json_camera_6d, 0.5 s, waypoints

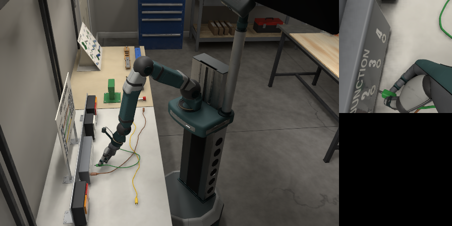R -369 273 1648, -54 78 -31, -6 33 94, 3, tips 16 34 125, 16 58 126, 7 45 63. Base. Camera 1256, 4 -81 -59
{"arm": {"position": [-0.369, 0.273, 1.648], "rotation": [-0.839, -0.528, 0.131, -0.064, 0.335, 0.940], "gripper": 0.003, "thumb": [0.016, 0.034, 0.125], "index": [0.016, 0.058, 0.126], "middle": [0.007, 0.045, 0.063]}, "base": [0.000, 0.000, 0.000]}

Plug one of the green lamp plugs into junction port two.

{"arm": {"position": [-0.388, 0.273, 1.644], "rotation": [-0.843, -0.519, 0.146, -0.037, 0.326, 0.945], "gripper": 0.000, "thumb": [0.018, 0.043, 0.122], "index": [0.017, 0.049, 0.123], "middle": [0.007, 0.045, 0.063]}, "base": [0.000, 0.000, 0.000]}
